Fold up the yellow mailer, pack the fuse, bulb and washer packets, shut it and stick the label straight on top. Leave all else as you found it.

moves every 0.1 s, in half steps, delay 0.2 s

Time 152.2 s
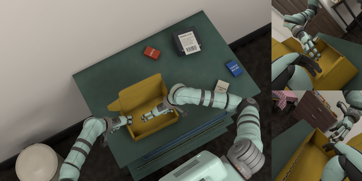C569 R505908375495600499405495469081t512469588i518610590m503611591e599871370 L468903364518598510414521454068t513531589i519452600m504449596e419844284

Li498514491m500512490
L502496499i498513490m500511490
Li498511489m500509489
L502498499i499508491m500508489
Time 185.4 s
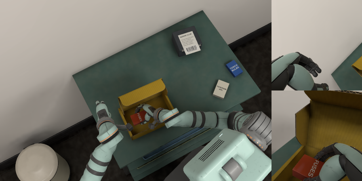C569 R483906374447582478461500592042t513512604i518566605m504567605e590883362 L451844362492595530541531414026t513480604i517441605m504441605e437843268

R503536500
R503516500
hold
hold
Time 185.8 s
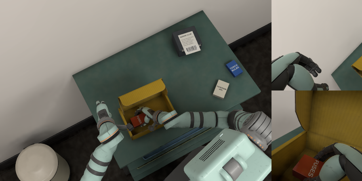C569 R483918374448582477459500591042t513512604i518566605m504567605e590883361 L452844362491595530541531414026t513480604i517441605m504441605e437843268

hold
hold
Rt502513498i499492499m500495499
Rt501504500i500497500m500498500
Rt500499500i500501500m500501500
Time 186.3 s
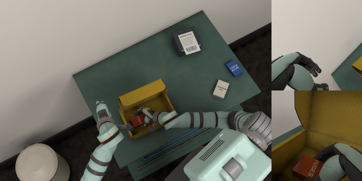C569 R483918374448582477459500591043t513511604i518566605m504567605e590883361 L452844362492595530541531414026t513480604i517441605m504441605e437843268

Ri500501500m500502500
Rt500499500i500502500m500502500
Rt500498500i500502500m500503500
Rt500495500i500506500m500505500
Rt500490500i500511500m500510500
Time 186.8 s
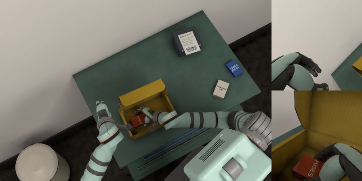C569 R483918374448582477459500591048t513509605i518569605m504569605e590883361 L452844362492595530541531414026t513480604i517441605m504441605e437843268

Rt500487500i500514500m500513500
hold
hold
hold
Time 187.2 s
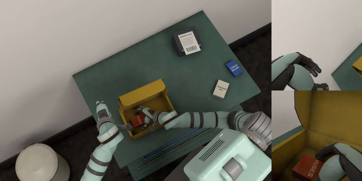C569 R483918374448582477459500591075t513496605i518584605m504583606e590883361 L452844362492595530541531414026t513480604i517441605m504441605e437843268

Rm500501500
hold
R502492499500498500500
R502466499
R502436499
R506414500503496497500e494490521
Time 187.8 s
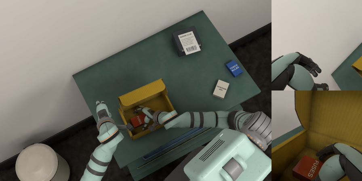C569 R483915374448582476458500591077t513495605i518584605m504584606e590883362 L452844362492595530541531414026t513480604i517441605m504441605e437843268

R516408500506492495500e499486530
R545434500509486492500
R578466501511484491500
R596484504511482491500
